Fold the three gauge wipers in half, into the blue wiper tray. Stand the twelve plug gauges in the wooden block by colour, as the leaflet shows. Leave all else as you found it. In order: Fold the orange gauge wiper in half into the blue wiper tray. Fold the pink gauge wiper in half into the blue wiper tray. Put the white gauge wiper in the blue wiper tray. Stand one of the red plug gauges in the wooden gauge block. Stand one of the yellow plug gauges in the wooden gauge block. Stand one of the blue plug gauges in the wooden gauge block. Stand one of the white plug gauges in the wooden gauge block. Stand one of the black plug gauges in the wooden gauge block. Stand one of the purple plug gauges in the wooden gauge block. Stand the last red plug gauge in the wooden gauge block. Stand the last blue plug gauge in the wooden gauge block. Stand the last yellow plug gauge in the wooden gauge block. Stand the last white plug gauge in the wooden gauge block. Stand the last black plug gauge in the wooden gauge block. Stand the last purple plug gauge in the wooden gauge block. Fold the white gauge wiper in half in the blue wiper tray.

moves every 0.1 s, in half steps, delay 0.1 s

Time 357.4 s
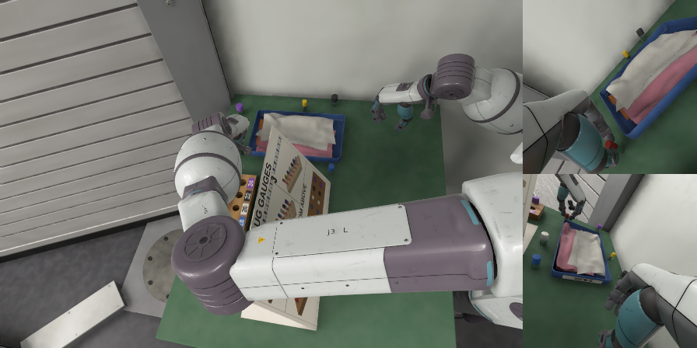C557 R569714424500600500426500567036t521529654i530586654m506586654e690711396 L450725423481598507466500406001t521458654i524427656m508446593e468628294

Lt502482494i503517493m500501496
Lt503475491i504522490
Lm500500496
Li504522491m500500496
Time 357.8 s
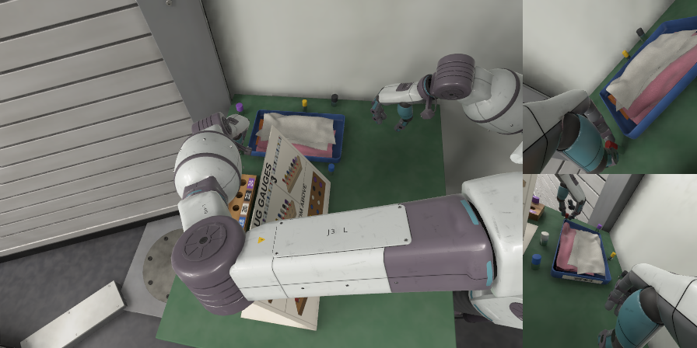C557 R569714424500600500426500567036t521529654i530586654m506586654e690711396 L450725423481598507466500406000t521456653i524429655m508446589e468628294

Li504523491m500500496
Lm500500496
hold
Lm500500496
